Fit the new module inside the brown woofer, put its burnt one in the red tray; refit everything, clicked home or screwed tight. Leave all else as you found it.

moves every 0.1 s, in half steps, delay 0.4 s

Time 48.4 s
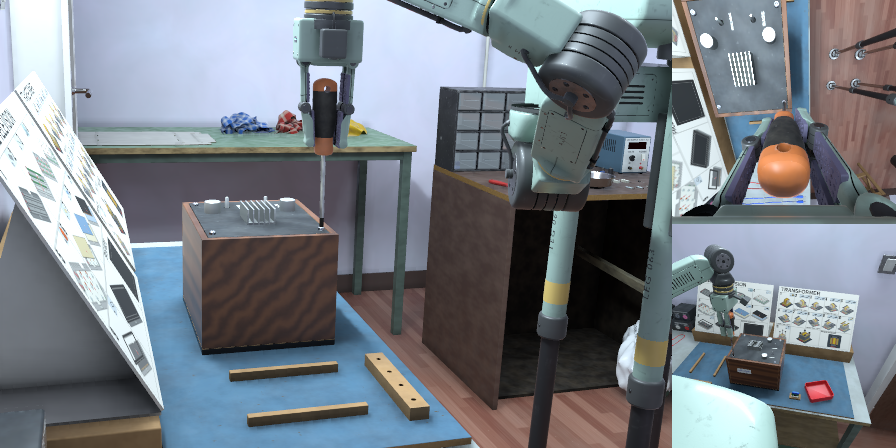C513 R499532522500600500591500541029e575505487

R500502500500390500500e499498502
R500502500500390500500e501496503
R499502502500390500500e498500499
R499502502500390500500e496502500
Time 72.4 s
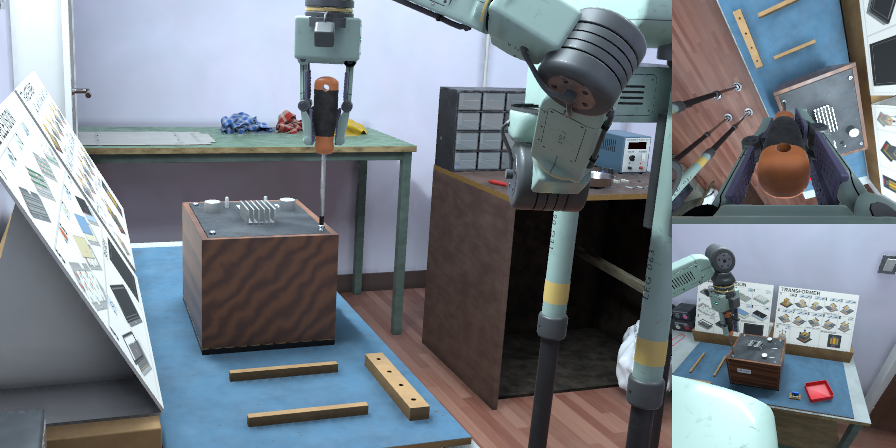C513 R500531523500600500400500495029e575504487

R500502500498496499500
hold
R500502500500502500500
R500496500500510500500
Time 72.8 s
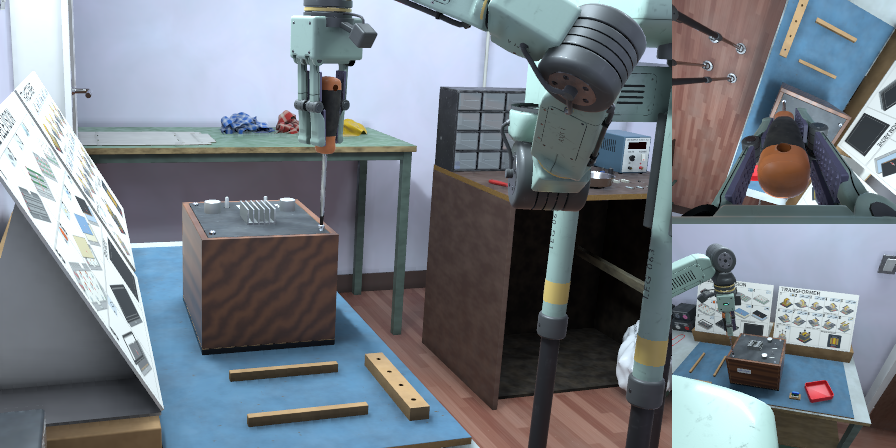C513 R499531523500600500425500434029e576503488

R500492500500524500500
R500492500500558500500e476530485
R500496500500588500500e464548479
R500500500500604500500e468542483
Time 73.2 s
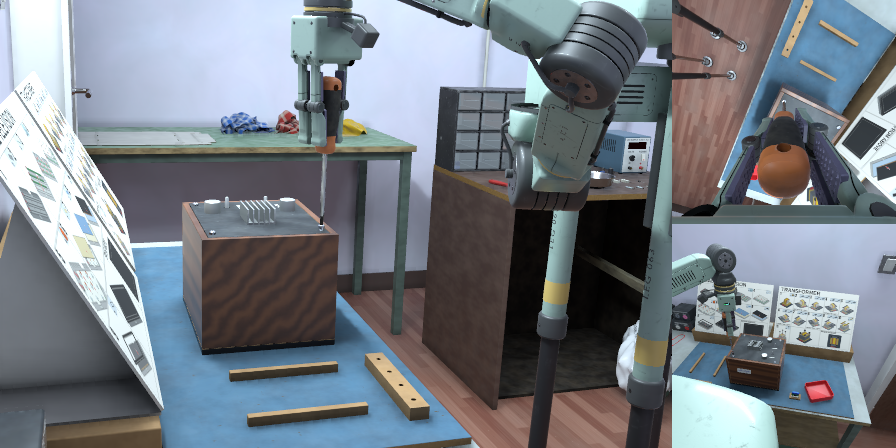C513 R499531523500600500426500432029e576503488

R503500499498606499500e486520493
R503498499500606500500e498504499
R500498500500606500500e503500499
R500500500500606500500e501502498
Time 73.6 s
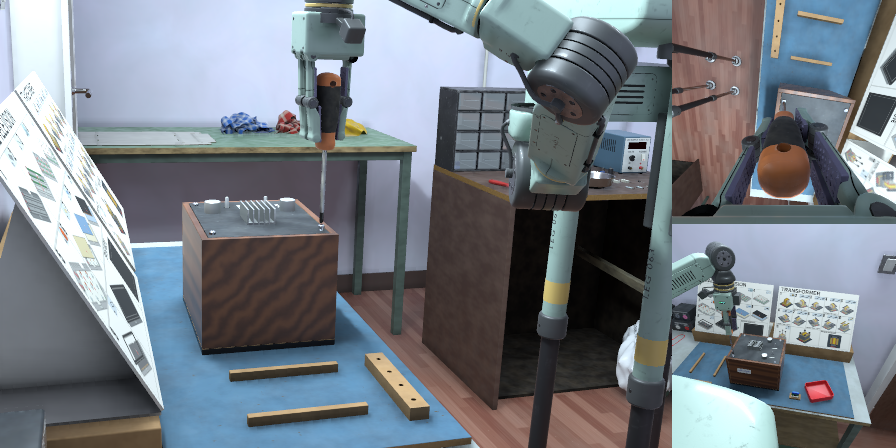C513 R499530523500600500406500465029e571509485

R500500500500606500500e501502498
R501500498500604500500e503500499
R501500498500606500500e503500499
R501500498500606500500e503500499
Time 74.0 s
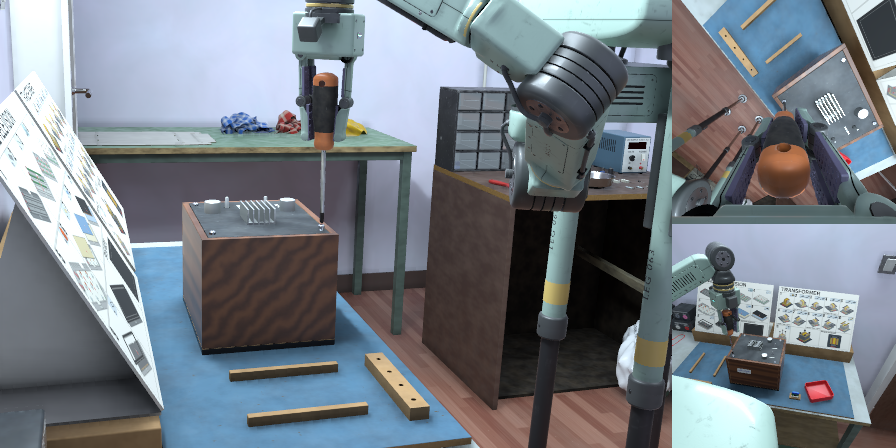C513 R500530523500600500409500541029e570511485

R501500498500606500500e502500501
R498498499500604500500e500500500
R498498499500606500500e500500500
R498500499500606500500e500500500
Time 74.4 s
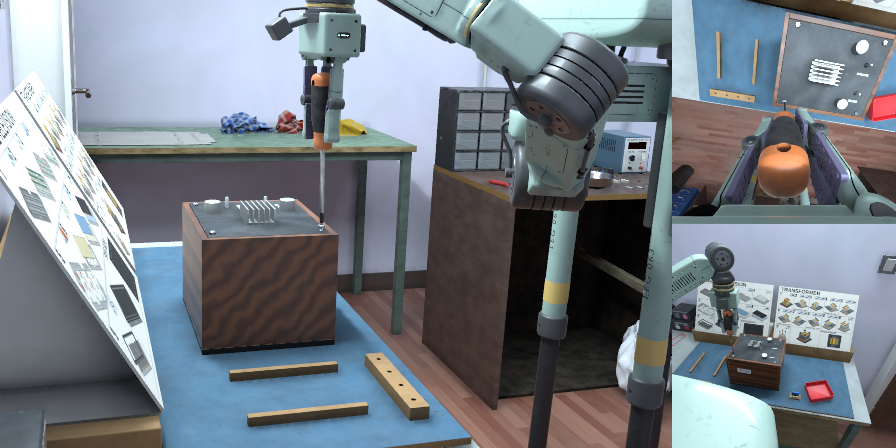C513 R500530523500600500464500593029e570512484

R500500500500606500500e500500500
R500500500500604500500e500498500
R500500500500604500500e500500500
R498500499500606500500e499498502
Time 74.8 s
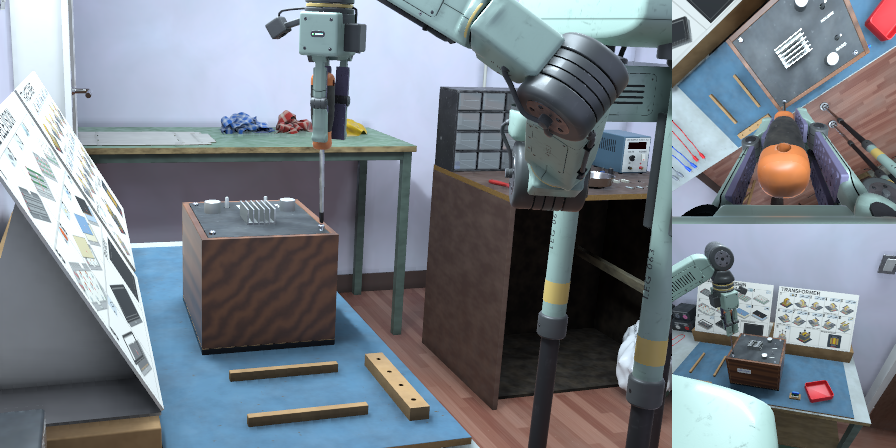C513 R500530522500600500549500587029e570512484

R498498499501606498500e499498502
R499498502500608500500e499496502
R499500502500608500500e499498502
R499500502500606500500e499498502
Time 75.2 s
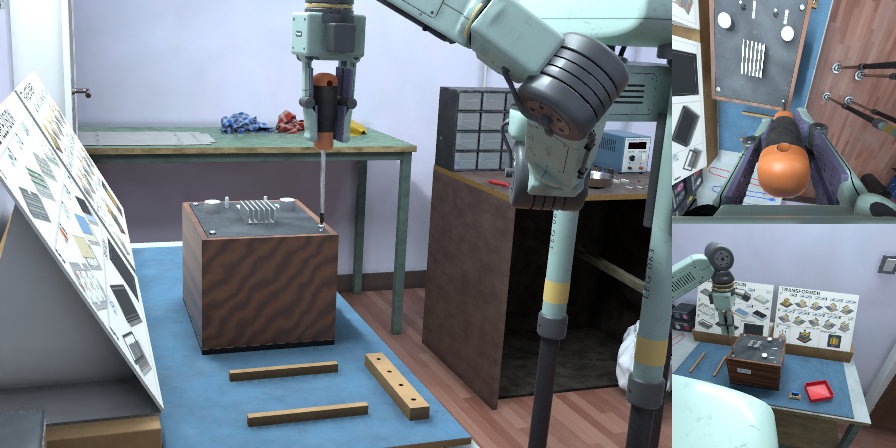C513 R500530522500600500596500528029e570512484

R500500500500600500500e497500501
R500506500500580500500e499504497
R500510500500542500500
R500508500500478500500e515484506
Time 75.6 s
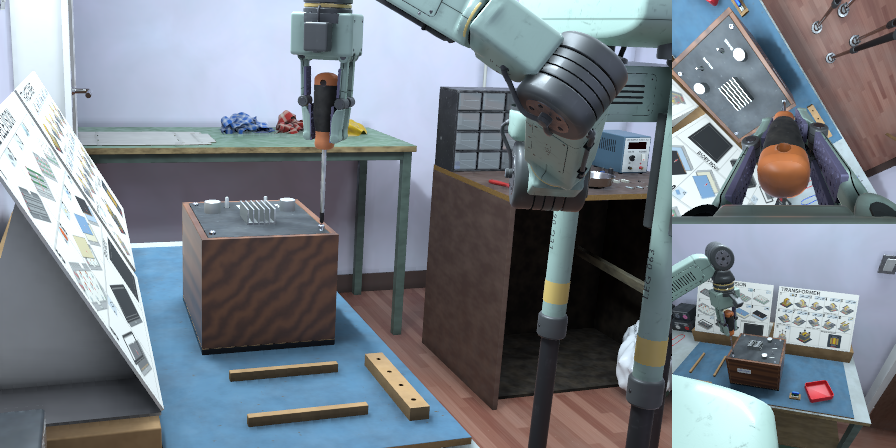C513 R499530522500600500592500460029e569511485

R501504498498422499500e532458517
R501502498498392499500
R501502498500388500500e520474513
R501502498500390500500e504498500
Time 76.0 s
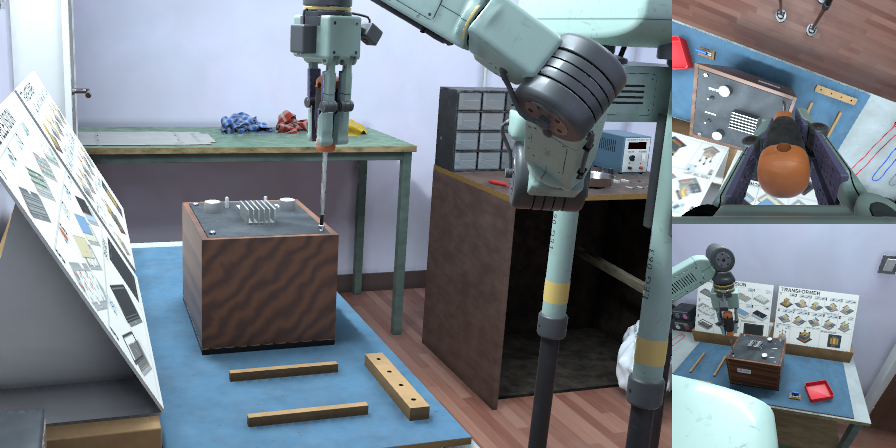C513 R499531523500600501557500418029e569512484

R501502498500390500500e499504497
R500502500498388499500e502498501
R502502501498388499500e504496502
R502502501500390500500e501502498
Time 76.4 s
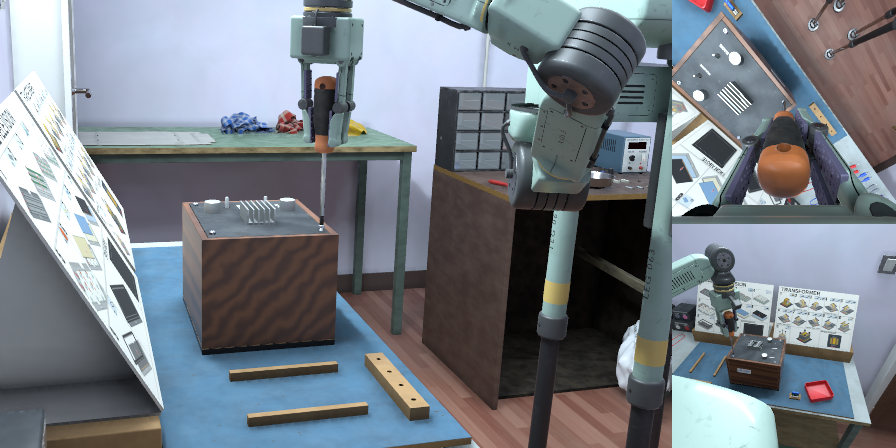C513 R499531522500600501596500472029e575504487

R503502499500388500500e497510494
R500502500500388500500e496508495
R500502500500388500500e500500500
R500502500500390500500e501498503
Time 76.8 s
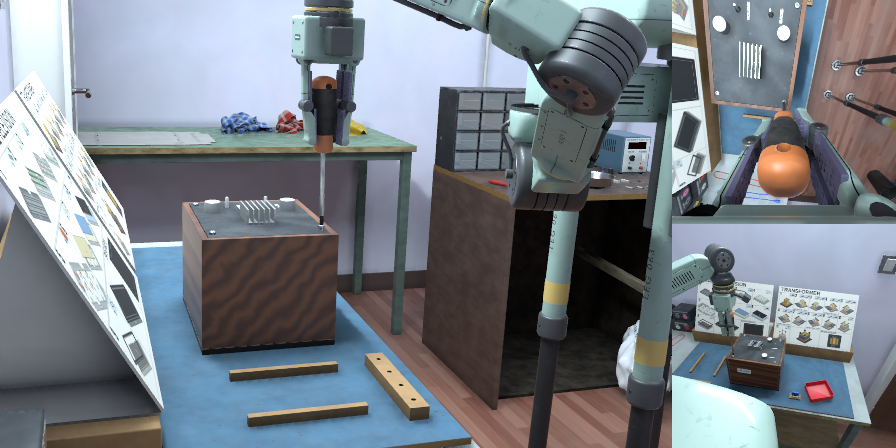C513 R500531522500600500587500550029e575504487

R500502500500390500500e500502500
R499502502500390500500e498502499
R499502502500390500500e499496502
R499502502498390499500e501496503
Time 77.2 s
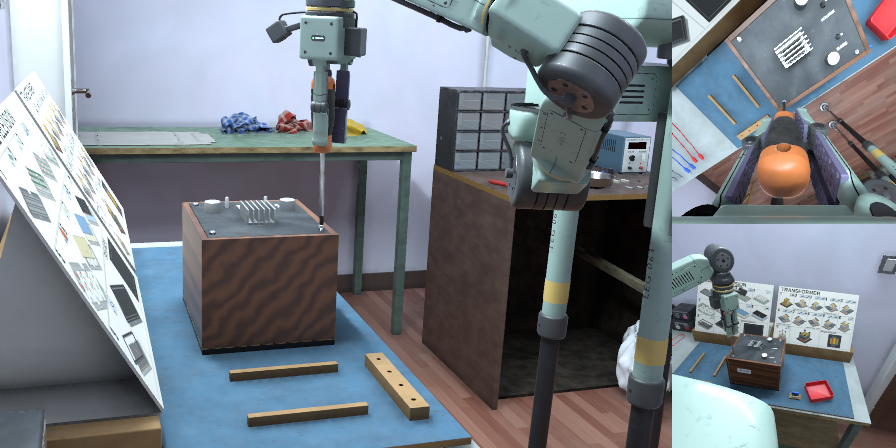C513 R500531522499600500522500598029e575505487

R499502502500388500500e497500501
R500502500500390500500e496502498
R500502500500388500500e500498500
R497502501500390500500e501496503
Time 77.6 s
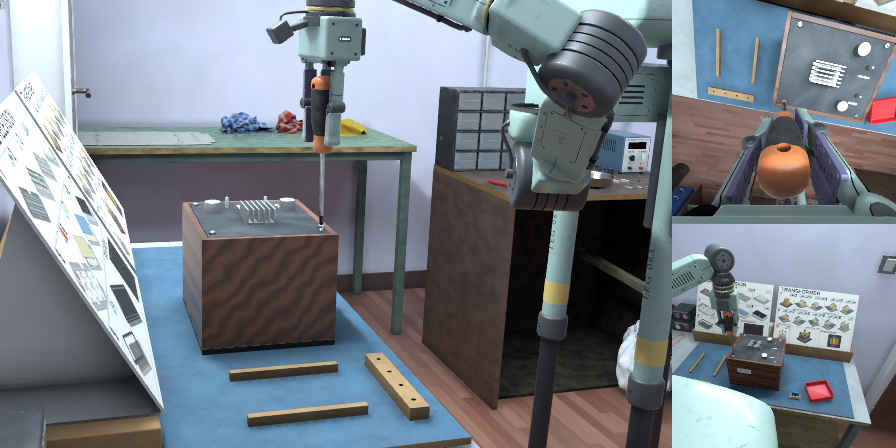C513 R500531523499600500436500577029e575505487

R497502501500390500500e497500501
R498502499500388500500e499496502
R498502499500398500500e503494504
R498502499500434500500
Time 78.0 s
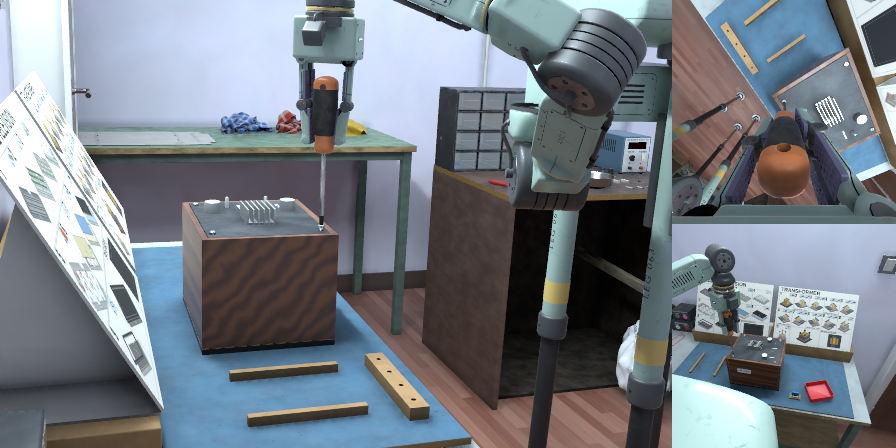C513 R500531523499600500400500506029e575504487

hold
R500502500
hold
R500500500
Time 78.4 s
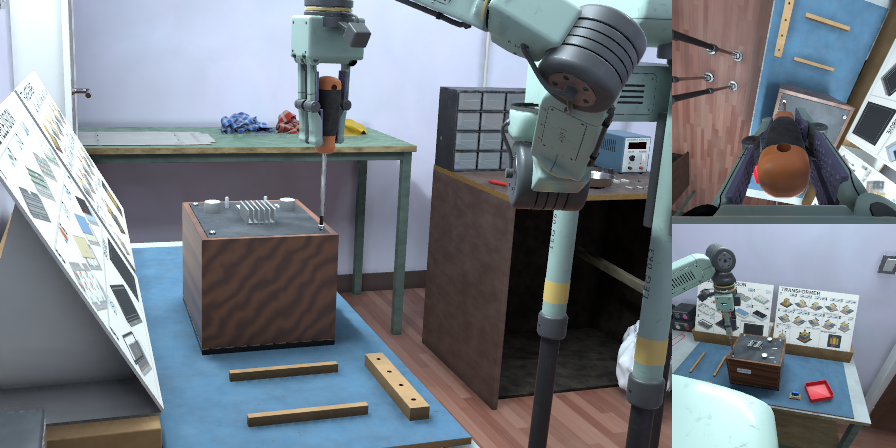C513 R499531523500600500420500441029e575504488

R500494500e490508497
R500486500500504500500e483512494
R500484500500524500500e480516492
R500486500500548500500
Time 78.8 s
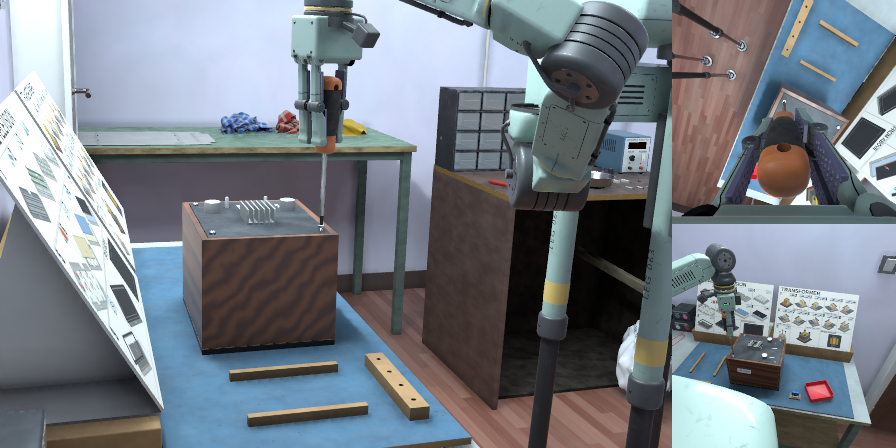C513 R499531523500600500427500432029e576503488

R500488500500578500500e479520493
R502490501500600500500e482516495
R500494504500610500500e488508498
R499498511500610500500e491502500
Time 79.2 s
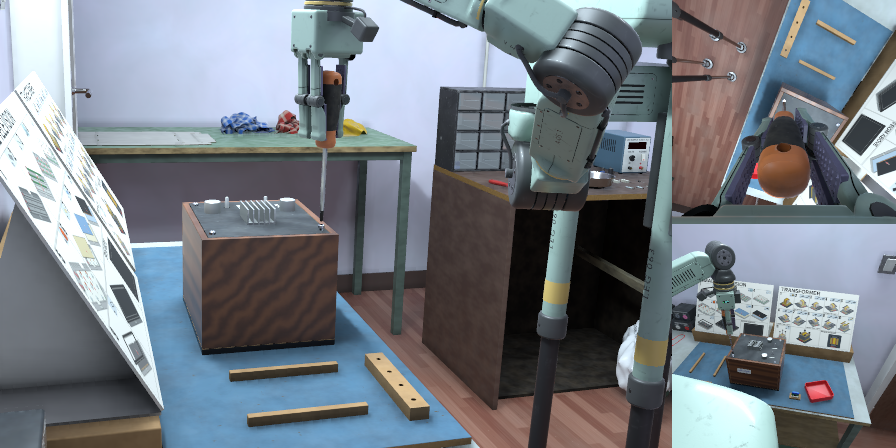C513 R499529523500600500419500441029e572506486

R498500517500610500500e490500502
R497500523500612500500e487500503
R495500527500612500500e482500504
R493500530500610500500e479500505
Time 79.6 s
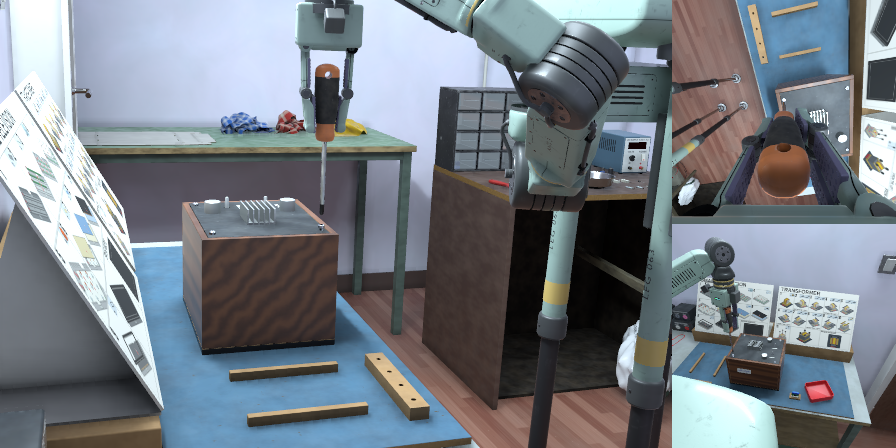C513 R500527523500600500400500499029e570509486

R493500535500610500500e477500506
R491500538500612500500e473500509
R491500540500610500500e469502509
R489498544502610501500e465500511
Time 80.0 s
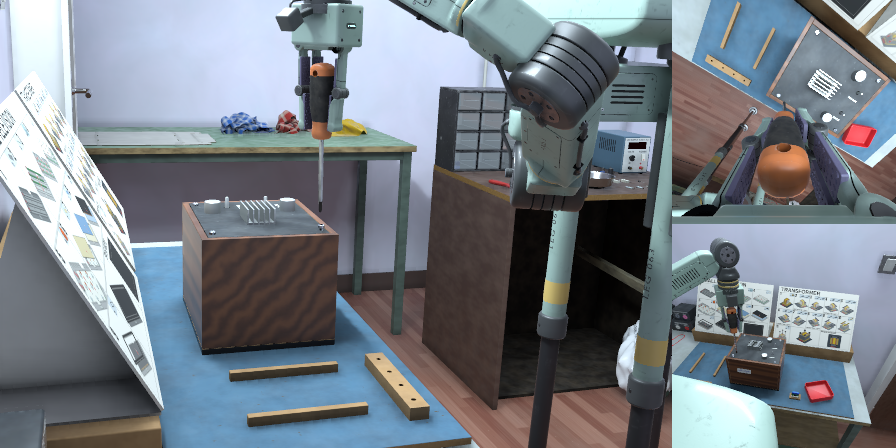C513 R499527528500600500432500573029e567509486

R488498545503612499500e464498513
R486500545500612500500e463498515
R484500544500608500500e462500516
R484500544500610500500e460500517
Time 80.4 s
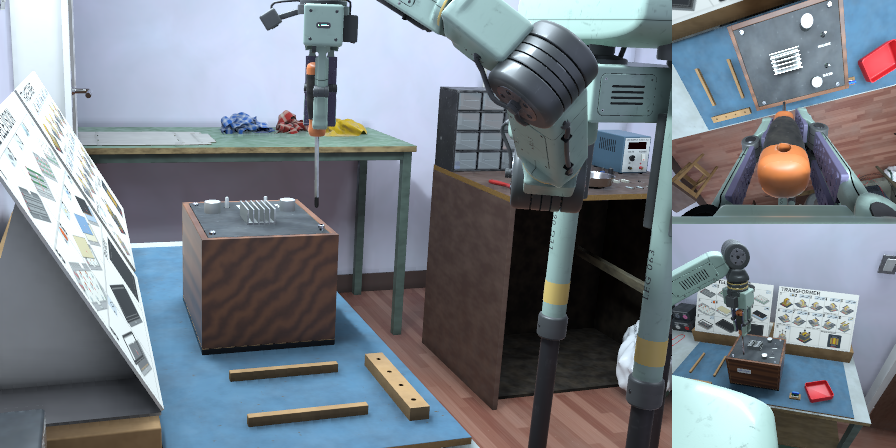C513 R497527536500600500506500600029e561509488

R484500544500610500500e461500518
R482500543502612501500e463500519
R481500542502612501500e464500522
R482500538500610500500e464498522
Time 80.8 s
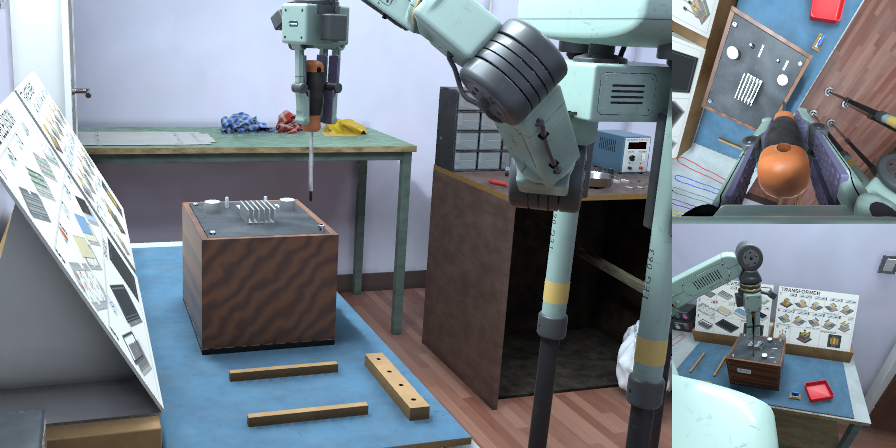C513 R494527547500600500583500556029e551508493

R484500535500610500500e469498520
R486500531500610500500e472500519
R488500528502610501500e476502517
R490502524502610501500e479502514
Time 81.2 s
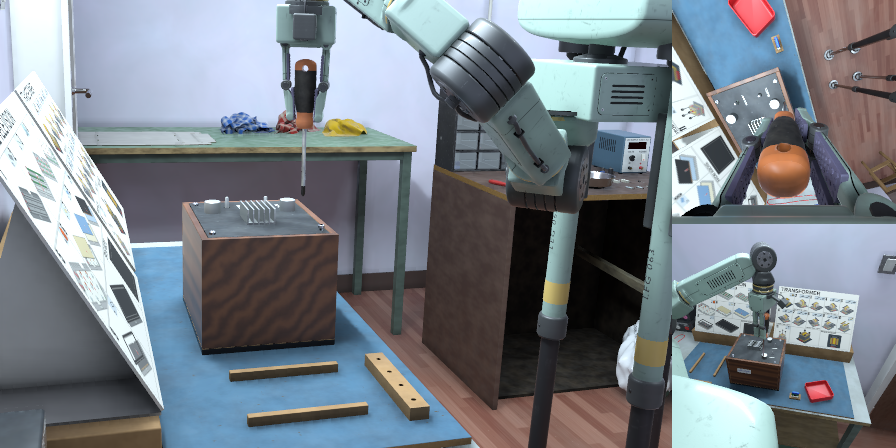C513 R491527555500600500599500486029e545508496

R491504518500610500500e484502510
R494504512500612500500e487502507
R496504507500614500500e492504503
R499502502500606500500e497504501
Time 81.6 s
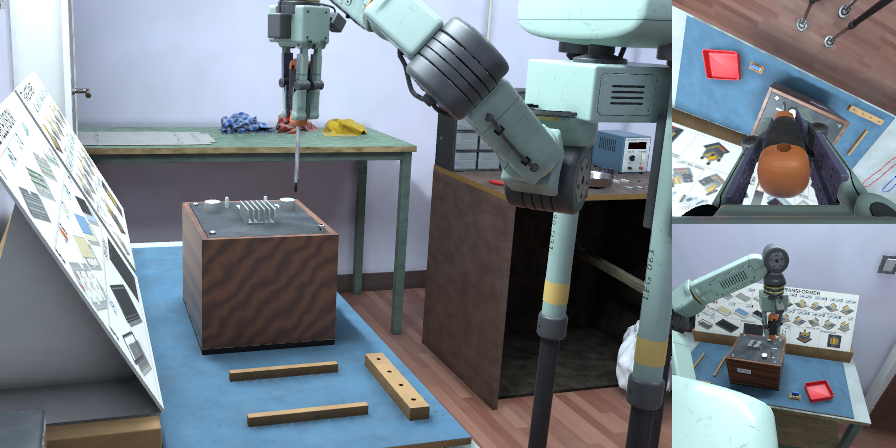C513 R488527562500600500550500413029e538509501

R500500500500566500500
R502500501
hold
hold
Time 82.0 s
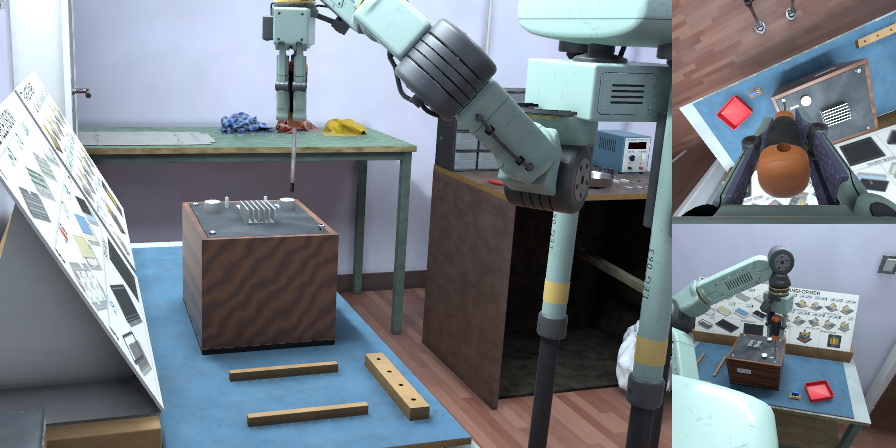C513 R486528565500600500470500405029e536509502

R499508502500516500500e499504497
R499516502500530500500e496512495
R499520502500522500500e497514494
R500516500500500500500
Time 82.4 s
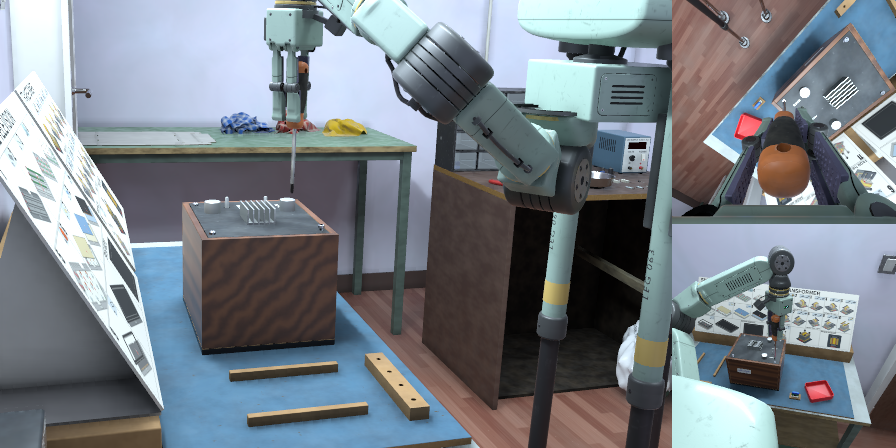C513 R487528565500600500453500412029e535510502

R498508499500456500500
R498504499500414500500
R498502499500394500500e541450503
R498502499500392500500
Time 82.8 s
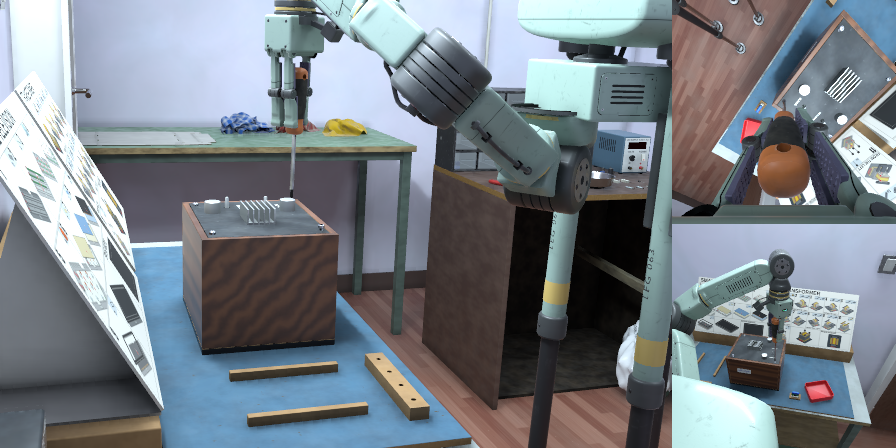C513 R487531565500600500441500419029e535512501

R498504499500392500500e521476504
R501502498498392499500e502498501
R501500498498392499500e496506498
R501500498500388500500e504496500
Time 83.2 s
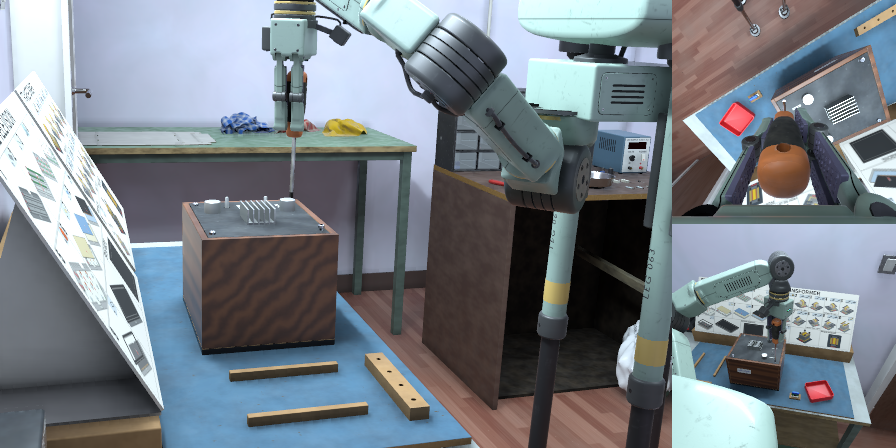C513 R486532565500600500488500401029e540506501

R501500498500390500500e504494500
R500502500498392499500e500500500
R500502500498394499500e499498502
R501500498500392500500e502498501
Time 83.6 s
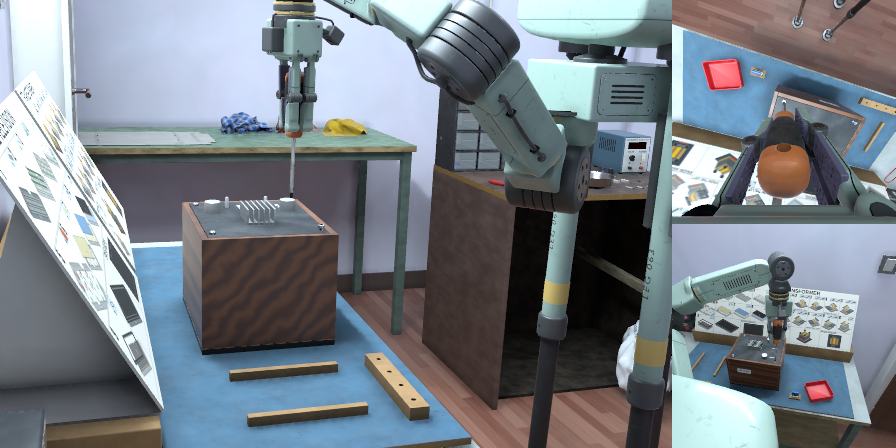C513 R486532565500600500564500423029e542503501

R503502499500390500500e499504497
R502502501500388500500e496506498
R502500501498390499500e499500502
R500500500500390500500e502498501
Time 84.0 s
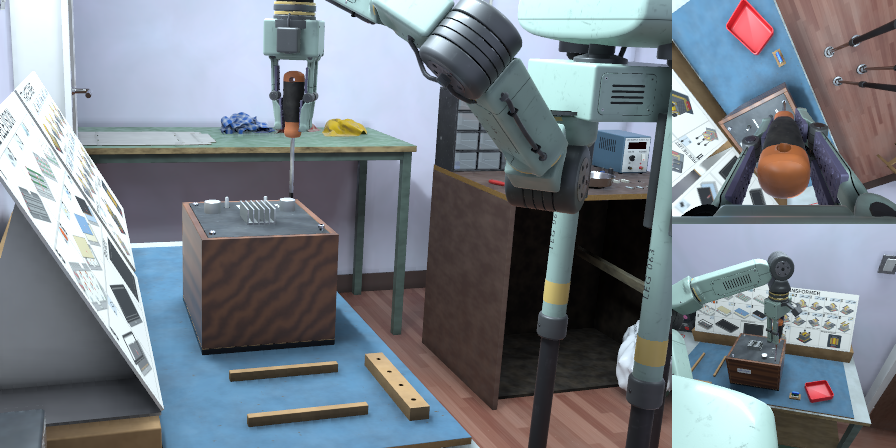C513 R486532565500600500600500492029e543502502

R502502501500390500500e498502499
R502502501500390500500e496504498
R502502501501390498500e500500500
R500500500501392498500e502498501
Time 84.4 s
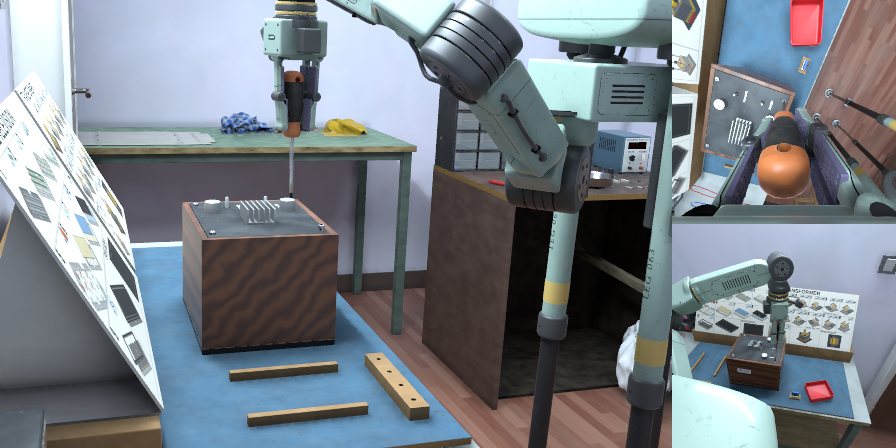C513 R487532565500600500574500567029e543502501

R499500502501392498500e496504500
R499502502500390500500e496504500
R501502503500390500500e499500502
R499502502500390500500e502498501
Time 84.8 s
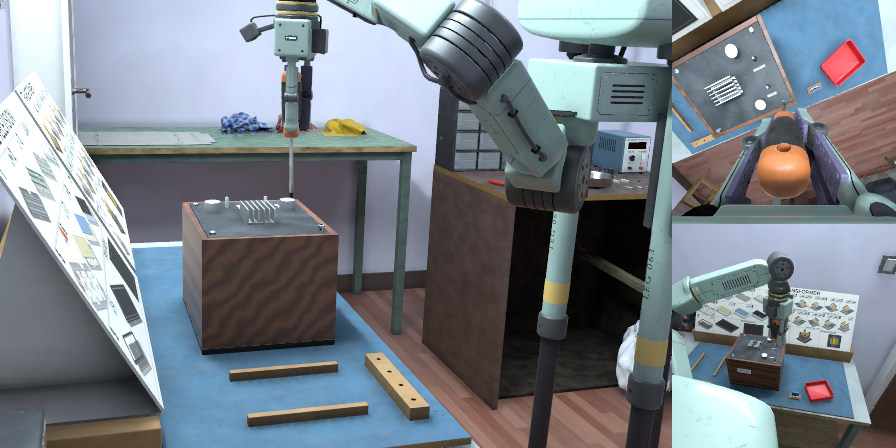C513 R487532565499600500502500600029e543502501

R499502502500392500500e502496501
R499502502500390500500e502496501
R499502502500392500500e504496500
R498502499502398501500e514484503
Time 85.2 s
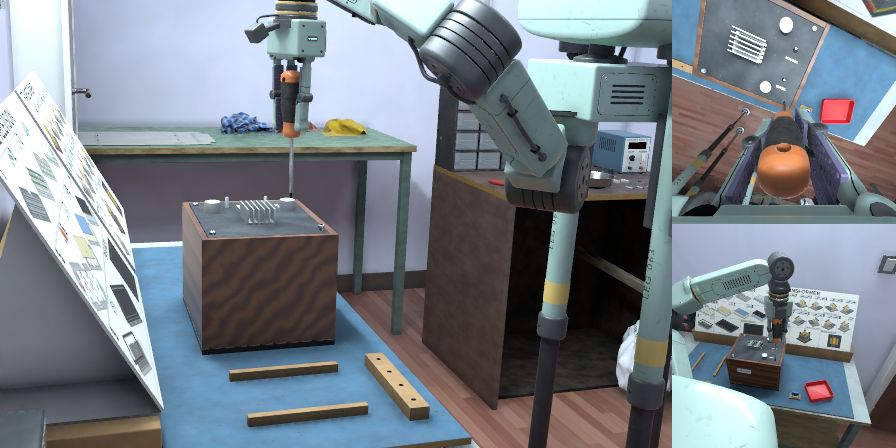C513 R487532565500600500424500564029e543502502

R498502499502434501500
R500502500500474500500
hold
hold
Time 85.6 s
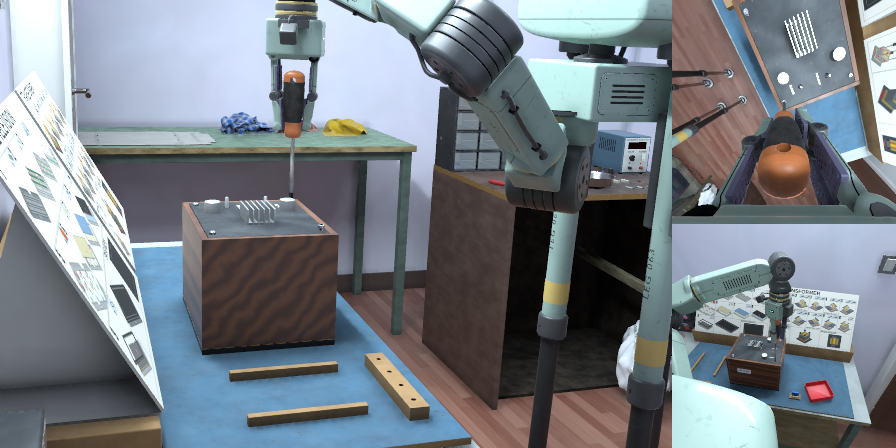C513 R487532565500600499400500500029e543501502

R500496500500512500500
R500490500500526500500
R500492500500558500500
R500496500500588500500
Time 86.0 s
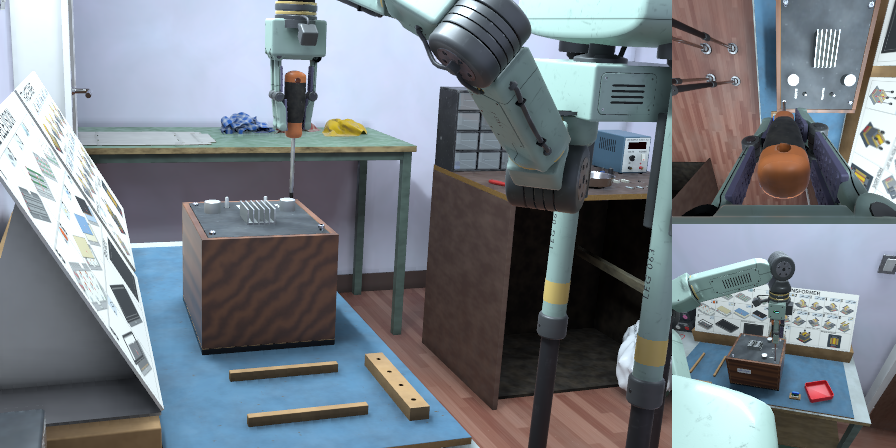C513 R487532565500600500405500470029e545499502

R500500500500604500500e457554491
R500500500500604500500
R500500500500606500500e467542499
R501500498500606500500e484520501
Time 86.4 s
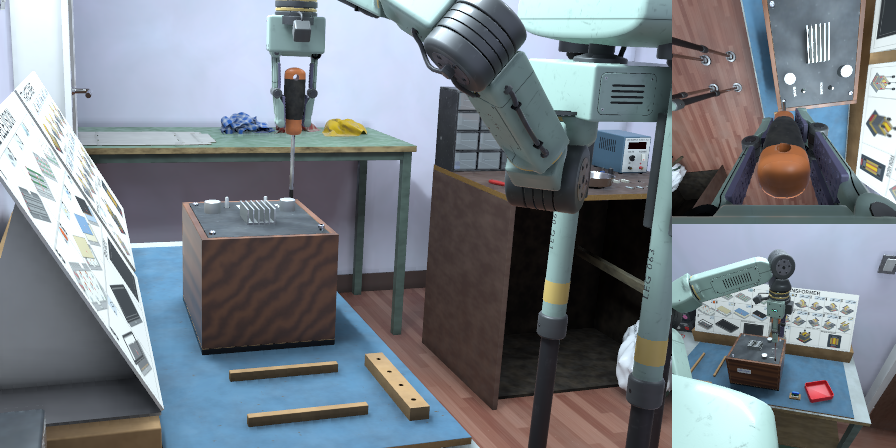C513 R487531565500600500400500491029e543501502

R501500498500604500500e496504500
R501498498500606500500e500498500
R500500500500604500500e500498500
R500500500500606500500e502498501
